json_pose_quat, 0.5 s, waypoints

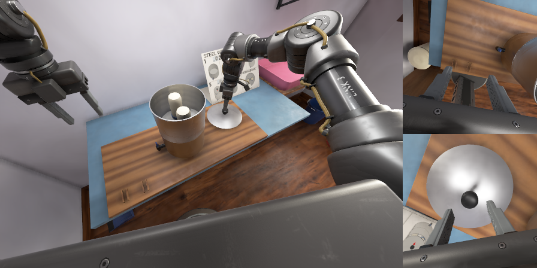R 651 -251 118, 0 0 -100, -88 47 0, 56. L 429 246 350, 0 0 -100, 30 -95 0, 60. Base. Camera 122 -13 607, 58 -11 -81, -19 -98 0
{"right": {"position": [0.651, -0.251, 0.118], "rotation": [0.001, -0.517, 0.856, -0.001], "gripper": 0.056}, "left": {"position": [0.429, 0.246, 0.350], "rotation": [0.002, 0.989, 0.151, -0.003], "gripper": 0.060}, "base": [0.000, 0.000, 0.000]}

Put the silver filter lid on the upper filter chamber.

{"right": {"position": [0.651, -0.252, 0.063], "rotation": [0.000, -0.517, 0.856, -0.001]}}
